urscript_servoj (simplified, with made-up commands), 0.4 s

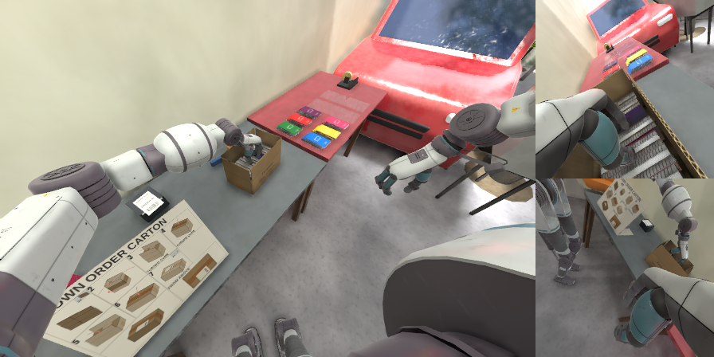R joints 7 124 -39 123 -38 30 94, 347 -529 272, -7 -24 -97, 36 90 -25, 37, tips 21 29 153, 29 86 154, 6 86 154. L joints 77 19 -88 74 64 -43 13, 767 -113 115, -2 -1 -100, -68 74 0, 37, tips 21 -29 153, 30 -86 154, 5 -87 154. Torso joints 556. Base. Head -14 52. Camera 118 -19 770, 60 -15 -78, -25 -97 0
right: servoj([0.1203, 2.1576, -0.6865, 2.1408, -0.6714, 0.5200, 1.6447])
right: rq_move(176)
right: set_thumb([0.021, 0.029, 0.153])
right: set_index([0.029, 0.086, 0.154])
right: set_middle([0.006, 0.086, 0.154])
left: servoj([1.3460, 0.3282, -1.5352, 1.2944, 1.1108, -0.7450, 0.2350])
left: rq_move(176)
left: set_thumb([0.021, -0.029, 0.153])
left: set_index([0.030, -0.086, 0.154])
left: set_middle([0.005, -0.087, 0.154])
set_torso([0.556])
set_base([0.000, 0.000, 0.0000])
set_head([-0.2513, 0.9017])

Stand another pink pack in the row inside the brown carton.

right: set_thumb([0.022, 0.029, 0.153])
right: set_middle([0.006, 0.087, 0.154])
left: servoj([1.3909, 0.3479, -1.5328, 1.3452, 1.1289, -0.7820, 0.2607])
left: rq_move(179)
left: set_thumb([0.021, -0.030, 0.153])
set_base([0.000, 0.000, -0.0002])
set_head([-0.2532, 0.9021])
